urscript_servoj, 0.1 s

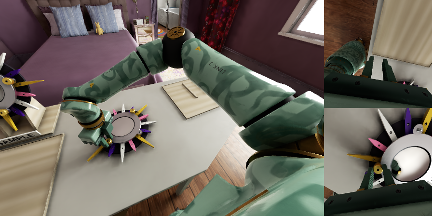R joints 118 10 -114 92 -102 80 -168, 519 -11 50, 0 0 -100, 69 -73 0, 25. L joints 98 67 -67 132 145 -130 7, 414 277 163, -1 0 -100, 96 -27 -1, 24. Torso joints 172. Base. Head -37 46. Camera 210 -48 469, 55 -42 -72, -60 -80 0
servoj([2.0564, 0.1691, -1.9864, 1.6032, -1.7875, 1.4044, -2.9396]) # right
rq_move(198) # right
servoj([1.7160, 1.1639, -1.1766, 2.2969, 2.5312, -2.2727, 0.1201]) # left
rq_move(199) # left
set_torso([0.172])
set_base([0.000, 0.000, 0.0000])
set_head([-0.6450, 0.8045])

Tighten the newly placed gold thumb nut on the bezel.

servoj([2.0478, 0.1727, -1.9762, 1.6059, -1.8021, 1.4164, -2.7213]) # right
rq_move(221) # right
set_base([0.000, 0.000, -0.0001])
